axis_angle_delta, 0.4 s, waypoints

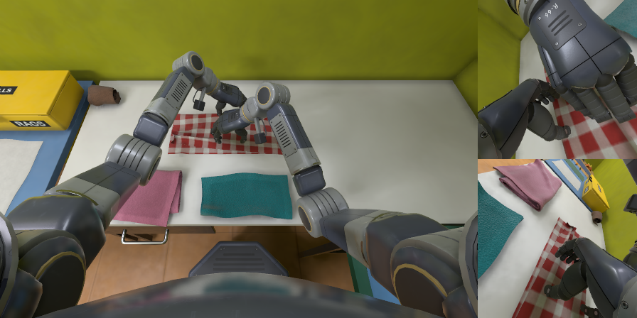R 498 27 821, 7 0 -100, 5 100 0, 62, tips 15 8 124, 21 85 125, 4 86 125, -12 86 122, -28 88 110. L 604 24 821, 7 0 -100, -2 100 0, 62, tips 15 -8 124, 21 -85 125, 4 -85 125, -12 -85 122, -27 -88 109. Base. Head 0 62. Camera 99 0 1440, 47 0 -88, 0 -100 0

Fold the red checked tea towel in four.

right position: 0.1 0.0 -2.3; rotation: 0.52 -0.40 -0.76 0.1; gripper: 6.2; thumb: 0.0 0.0 0.0; index: 0.0 0.0 0.0; middle: 0.0 0.0 0.0; ring: 0.0 0.0 0.0
left position: 0.0 0.0 -2.5; thumb: 0.0 0.0 0.0; index: 0.0 0.0 0.0; middle: 0.0 0.0 0.0; ring: 0.0 0.0 0.0; little: 0.0 0.0 0.0
head: 0.0 -0.1
